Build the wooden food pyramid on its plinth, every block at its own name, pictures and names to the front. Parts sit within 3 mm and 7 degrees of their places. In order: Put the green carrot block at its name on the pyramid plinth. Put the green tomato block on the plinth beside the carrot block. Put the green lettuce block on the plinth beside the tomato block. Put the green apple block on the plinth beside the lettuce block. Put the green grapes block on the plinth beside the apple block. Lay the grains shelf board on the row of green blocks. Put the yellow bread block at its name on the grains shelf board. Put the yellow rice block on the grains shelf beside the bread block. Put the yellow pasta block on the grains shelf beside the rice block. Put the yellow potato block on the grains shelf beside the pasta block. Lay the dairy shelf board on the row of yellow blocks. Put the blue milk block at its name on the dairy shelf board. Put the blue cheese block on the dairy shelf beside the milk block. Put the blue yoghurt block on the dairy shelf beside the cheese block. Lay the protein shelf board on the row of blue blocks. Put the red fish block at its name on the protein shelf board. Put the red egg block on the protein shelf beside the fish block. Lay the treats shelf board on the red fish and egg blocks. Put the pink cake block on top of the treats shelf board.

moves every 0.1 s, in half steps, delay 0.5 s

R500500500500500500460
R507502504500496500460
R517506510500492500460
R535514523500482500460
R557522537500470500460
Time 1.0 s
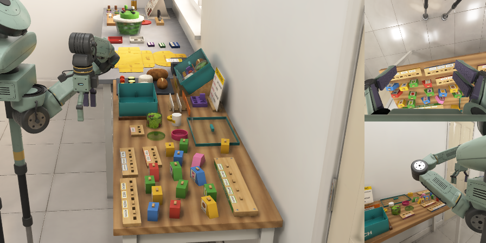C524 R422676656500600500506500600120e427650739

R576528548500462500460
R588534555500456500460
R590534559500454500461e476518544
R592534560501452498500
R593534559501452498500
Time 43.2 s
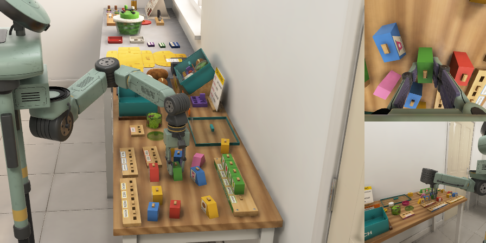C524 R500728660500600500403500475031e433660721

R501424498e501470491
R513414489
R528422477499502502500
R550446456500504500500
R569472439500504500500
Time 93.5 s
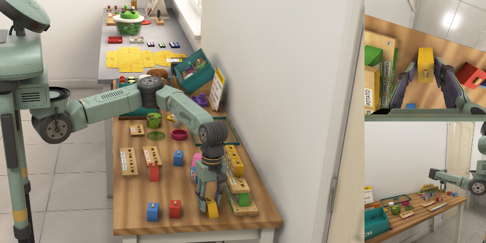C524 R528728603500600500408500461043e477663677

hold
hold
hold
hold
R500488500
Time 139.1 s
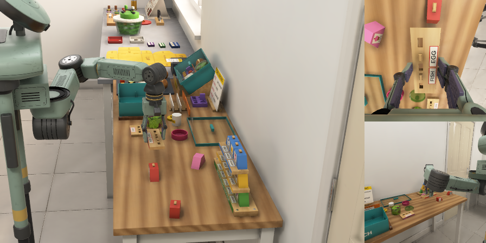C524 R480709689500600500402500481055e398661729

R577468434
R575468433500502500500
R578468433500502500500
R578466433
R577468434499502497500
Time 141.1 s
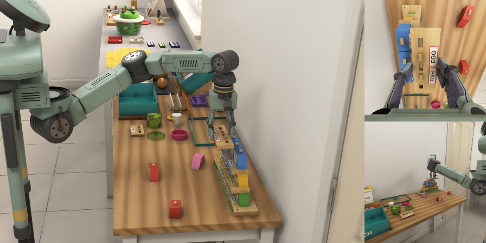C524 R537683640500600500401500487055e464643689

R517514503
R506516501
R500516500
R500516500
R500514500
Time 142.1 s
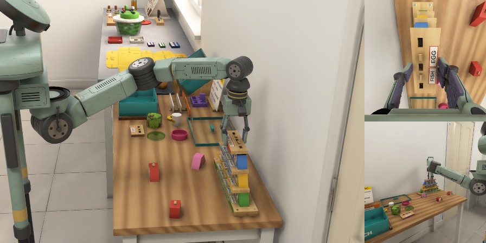C524 R549689642500600500401500487055e470648682

hold
hold
hold
R498492499
R500480500
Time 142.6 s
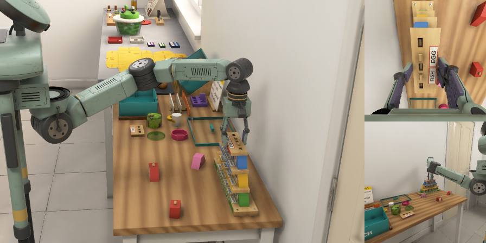C524 R549690642500600500401500487055e470648682

R489466491
R472458476500502500500
R451464457500506500477
R431480440500508500500
R421498429500510500500
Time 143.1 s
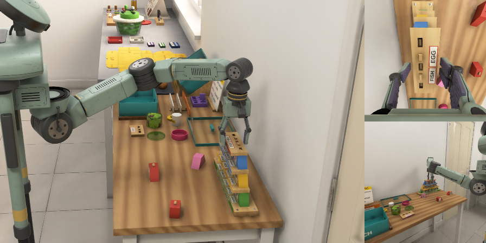C524 R549690642500600500401500487067e470648682

R418510427500510500500
R420526428499508502500
R424542433499508502500
R425556434499508502500
R431562440499508502500
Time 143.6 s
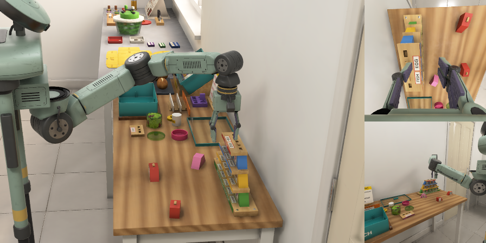C524 R537682632501600500400501492056e467643683

R433566441499508502500
R433568441499508502500
R438570444499506502500
R451572454499504502500
R465564469497504501500
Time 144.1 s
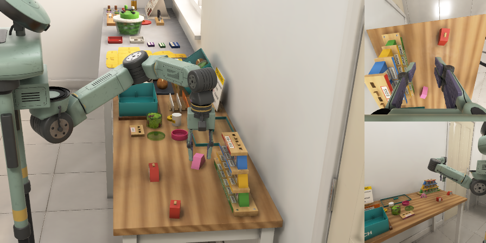C524 R517692614501600501400501500044e465643686

R483546485
R493526496
hold
R500502500
hold
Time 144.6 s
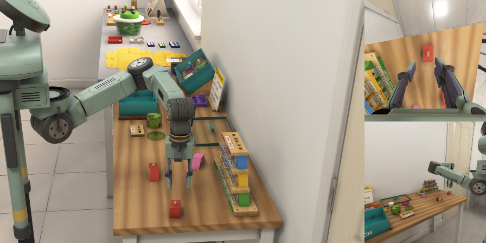C524 R502710600500600501400500505044e469648684

hold
R503510499
R501524498502502501500
R500538500
R500546500
R500542500
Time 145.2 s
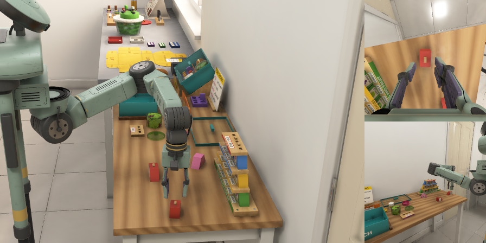C524 R500715599500600500400501506044e470651684

R500536500
R500524500
R498516499
hold
R500502500
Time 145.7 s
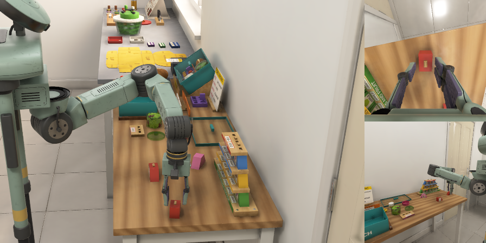C524 R501723598500600500400500507044e472654684

hold
R502500501500500500460
R500500500500500500460
R500500500500500500460
R500500500500500500463
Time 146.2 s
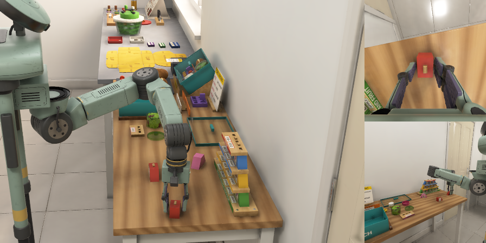C524 R500728598500600500400500507044e473657683

hold
hold
hold
hold
hold
hold
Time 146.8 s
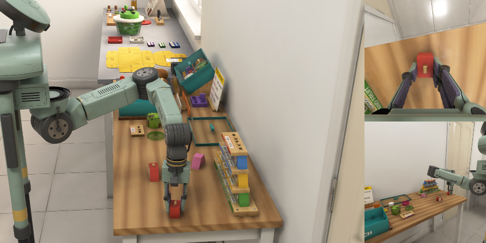C524 R501728598500600500400500507031e473657684

R500486500
R500468500
R500440500
R502418501
R512404512500498500500
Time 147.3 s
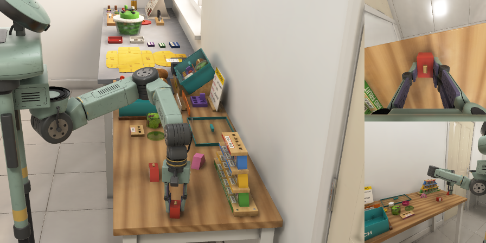C524 R501728598500600500400500507031e473657684

R526402527500496500500
R545414546499494502500
R560428559500494500500
R568440569500492500500
R570444570500492500500
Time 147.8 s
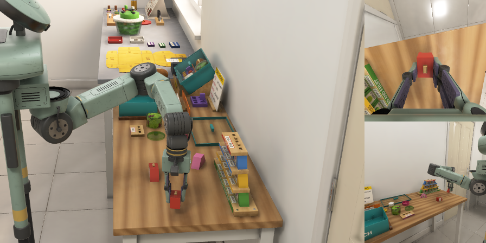C524 R501716599500600500400500507031e471652684

R570446570501492498500
R571446571503492499500
R572448574503492499500
R572454574501492498500
R577462577501492498500
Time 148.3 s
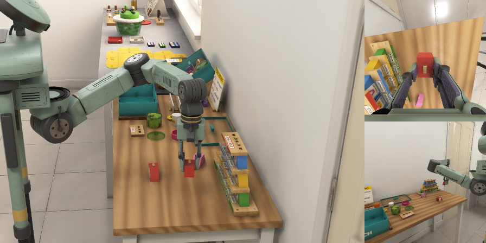C524 R513695611500600499400500502031e465645687

R577472577501492498500
R573484572501492498500
R566490565501492498500
R548494548
R533496531503496499500
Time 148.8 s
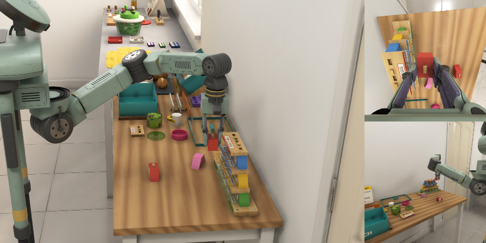C524 R531681630499600499400499495031e464642687

R515500514
hold
hold
hold
hold
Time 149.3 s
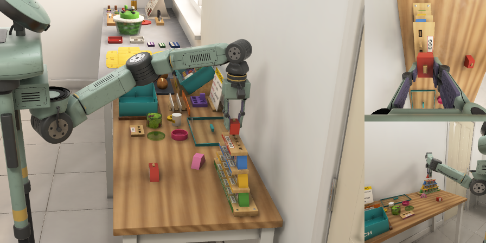C524 R548676648499600499401499488031e469643680

hold
hold
R499500497
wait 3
R502506501
R502516501
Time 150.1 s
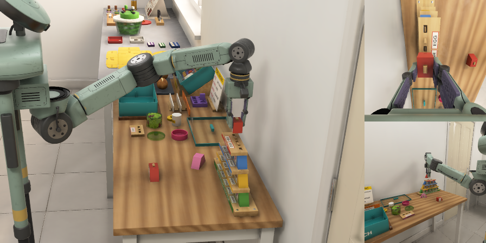C524 R550676650500600500401500487031e470643679

R500524500
R500526500
R500524500
R499518502
R499514502
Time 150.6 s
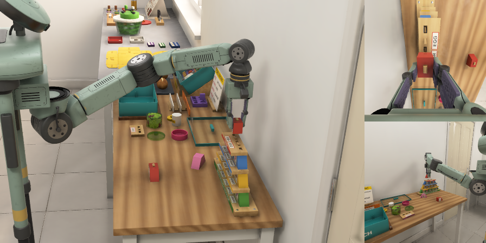C524 R550677649500600500401500487031e470643679

R500512500498502499500
hold
R500504500500500500500
hold
hold
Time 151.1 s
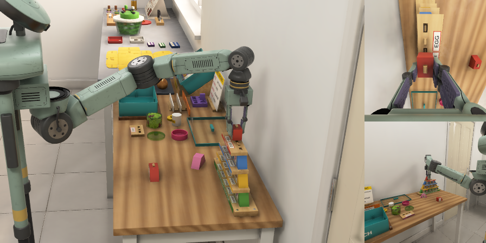C524 R550683650500600500401500487031e470646682

R500504500500500500512
hold
hold
hold
hold
hold
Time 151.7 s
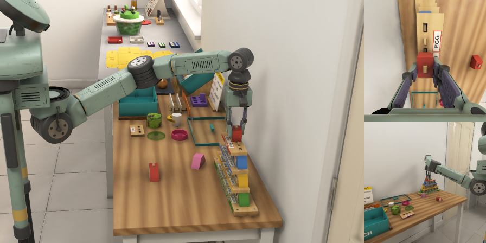C524 R550684649500600500401500488031e469646682

R500492500
R500480500
R496460500
R488442500
R465444504
R429464509
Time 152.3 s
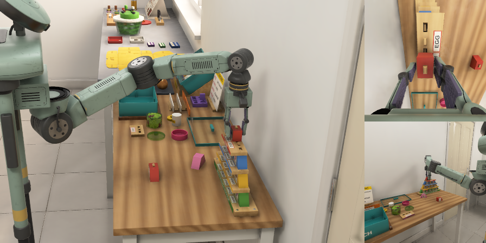C524 R550684650500600500401500488043e469646683

R404496512500498500500
R394520513
R397540512
R399556512
R402564511
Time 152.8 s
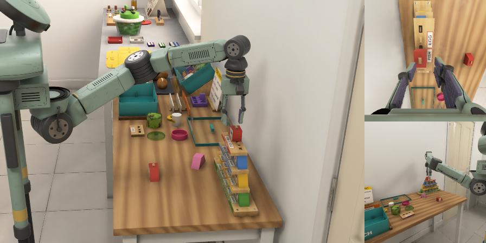C524 R545673650500600500401500488043e467641682

R405566510499498502500
R407566511
R407566511
R408568510
R407568511498498503500e431526540
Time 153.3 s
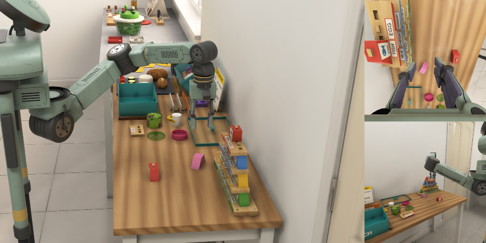C524 R518681653501600501401501487043e449641703

R417568510
R428572508
R450564505
R473548502
R490530501
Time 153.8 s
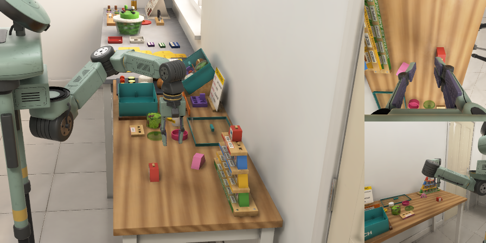C524 R494699655501600500401501486043e432648718

R497512501
hold
hold
hold
R500512500
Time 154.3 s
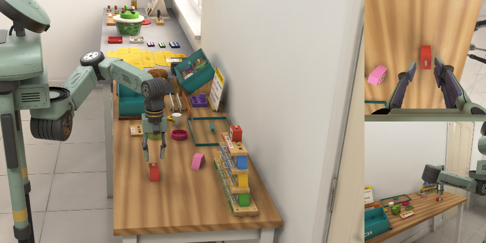C524 R480714657500600500401500485043e420655724

R500524500
R501538498
R501544498
R500542500
R500534500
R500524500
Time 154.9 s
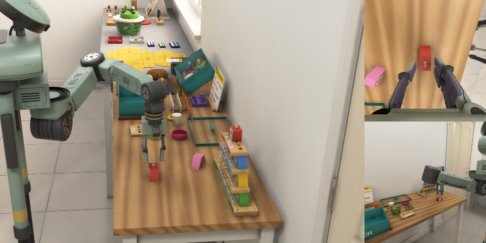C524 R480717657500600500401500485043e420656724

R500516500
hold
hold
R500500500500498500460
R500500500500498500460
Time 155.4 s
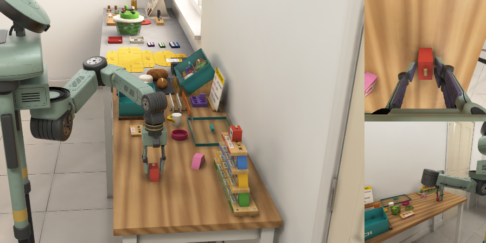C524 R480727657500600500401500485043e421660725

R500500500500500500460
R500500500500500500464
hold
hold
hold
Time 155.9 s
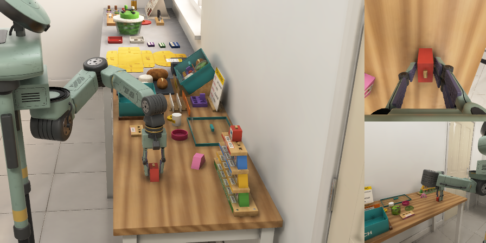C524 R480728657500600500401500484039e421661725

hold
hold
hold
R500488500
R500470500
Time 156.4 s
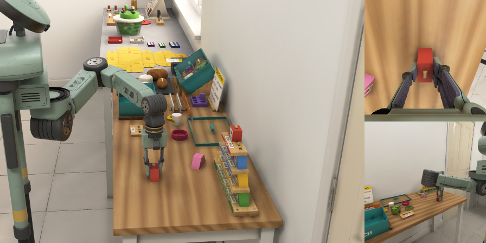C524 R480728657500600500401500484031e421661725

R500444500
R502420501
R514406497
R528404492502500501500
R553414483502502501500
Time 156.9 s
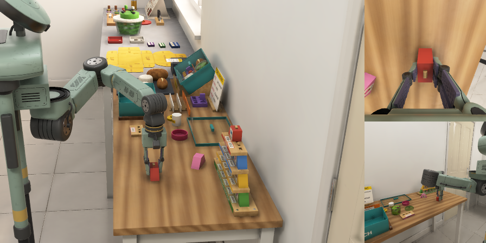C524 R480726657500600500401500484031e421661725

R573428476
R585438472
R589442472
R590444470499502497500
R590446470
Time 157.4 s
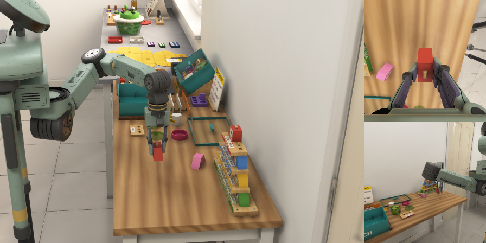C524 R484704656500600500401500485031e422651722

R592446471
R589446472501500498500
R590444470
R592446471501502498500
R595452471
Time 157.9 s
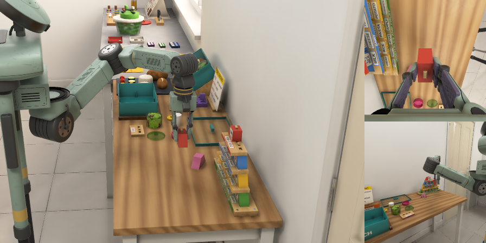C524 R507688649499600500401499486031e440643711

R597460470
R592476471
R583492475
R562506482
R537512489502502497500
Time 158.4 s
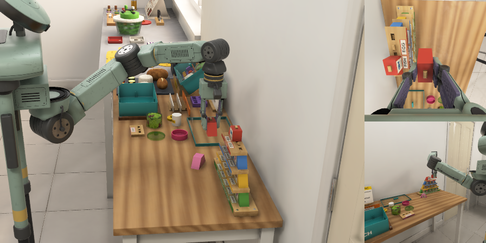C524 R531674641499600499401499487031e458638692

R517510499
hold
R502502501
hold
R500502500
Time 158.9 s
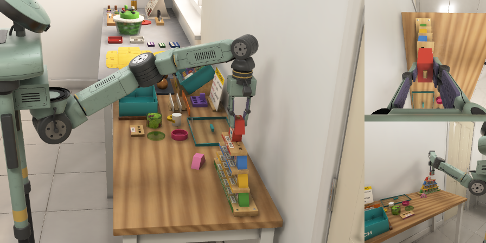C524 R551670635499600500401499487031e472639668

R500508500
R500518500
R500530500
R500538500499500502500
R500540500
R500536500
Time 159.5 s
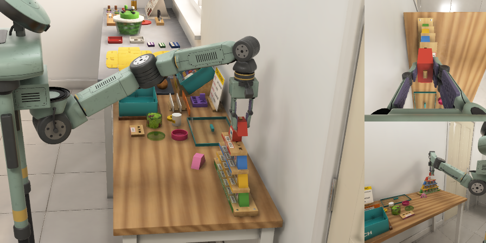C524 R552671635501600500401501488031e473640667

R500530500
R500518500
R499514502
R499512502
hold
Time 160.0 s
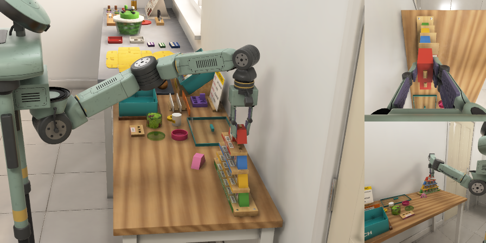C524 R552678634500600500401500488031e474643670

hold
R500504500500500500512
hold
hold
hold
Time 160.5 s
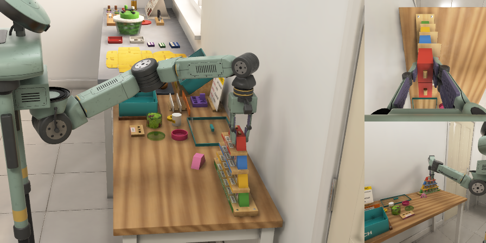C524 R552684635500600500401500488031e474646673

hold
hold
R500498500
R500486500
R498470499
